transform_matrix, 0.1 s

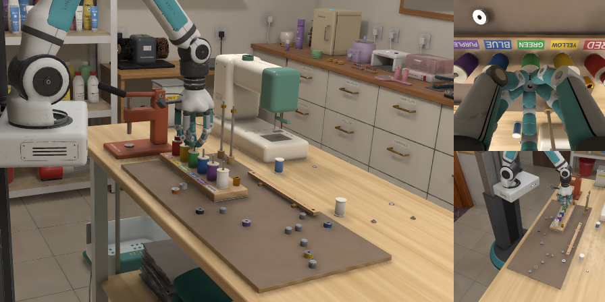R 455 156 914, 4 -1 -100, 60 80 2, 15, tips 0 -14 146, 15 -4 146, 10 13 147, -9 12 148, -14 -5 147. Camera 179 -1447 1410, 21 93 -31, 98 -21 5
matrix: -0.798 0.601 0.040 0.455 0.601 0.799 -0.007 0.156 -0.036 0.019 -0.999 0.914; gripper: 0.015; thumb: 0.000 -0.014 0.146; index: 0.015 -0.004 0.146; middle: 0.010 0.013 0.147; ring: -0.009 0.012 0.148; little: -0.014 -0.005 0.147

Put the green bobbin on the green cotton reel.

matrix: -0.798 0.601 0.040 0.455 0.601 0.799 -0.007 0.156 -0.036 0.019 -0.999 0.908; gripper: 0.000; thumb: 0.000 -0.007 0.143; index: 0.005 -0.002 0.142; middle: 0.000 0.004 0.140; ring: -0.001 -0.001 0.140; little: -0.002 0.002 0.140
